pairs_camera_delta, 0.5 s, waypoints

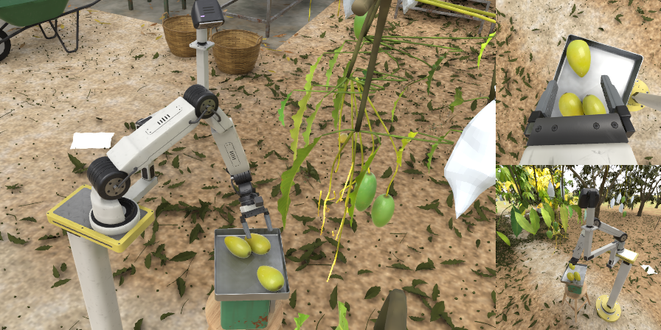R 36 214 1558, 29 96 -4, -88 25 -40, 68. Camera 1618, 3 -81 -59

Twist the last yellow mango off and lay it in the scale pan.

done
